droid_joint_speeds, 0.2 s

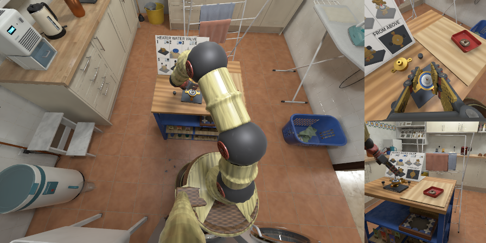R joints -23 27 36 85 -73 37 -51, 697 104 139, 47 -43 -77, -68 -73 -1, 33. Torso joints 308. Camera 37 195 956, 41 0 -91, 0 -100 0

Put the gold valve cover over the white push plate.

[0.20, 0.47, -0.34, -0.43, 0.28, -0.02, -0.58, 0.48, 0.000]
